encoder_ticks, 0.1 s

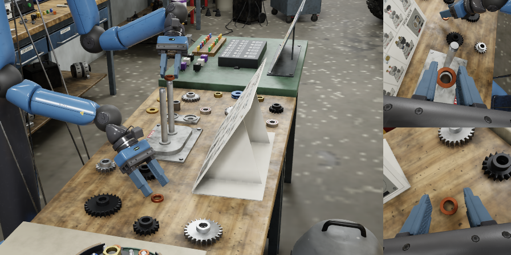R joints 1 -5 87 -26 -40 -144, 543 -287 43, 67 -29 -68, -40 -92 0, 54. L joints 2 6 109 48 -103 112, 477 66 232, 9 -72 -68, -99 -13 0, 32. Torso joints 797. Base. Camera 941 -1332 734, -25 87 -43, 96 26 -2
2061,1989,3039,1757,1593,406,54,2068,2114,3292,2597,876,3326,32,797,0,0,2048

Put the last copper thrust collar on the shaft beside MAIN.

2061,2001,2994,1740,1623,429,54,2068,2107,3282,2594,887,3313,0,797,0,0,2048
